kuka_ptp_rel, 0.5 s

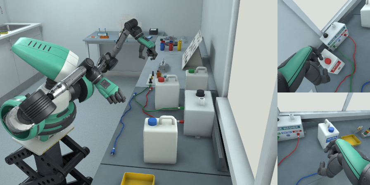R joints 139 23 -81 118 -96 92 -51, 423 74 1062, 14 44 -89, 92 -38 -5, 18, tips 17 24 106, 17 70 108, 6 43 75, -10 40 66, -21 39 59. L joints -2 95 71 100 95 -104 16, 419 436 1151, 0 1 -100, -100 -1 -1, 18, tips 17 -24 106, 17 -70 108, 6 -44 74, -10 -40 66, -21 -39 59. Torso joints 136. Base. Camera 973 -886 1600, -39 83 -41, 91 41 -2

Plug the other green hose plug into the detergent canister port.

L: PTP_REL {A1 0.03, A2 -0.05, A3 0.03, A4 0.02, A5 -0.01, A6 -0.04, A7 -0.01}
L: GRIP(18.4)
SET_base({forward -3.1, left 48.7, turn_left 1.34})
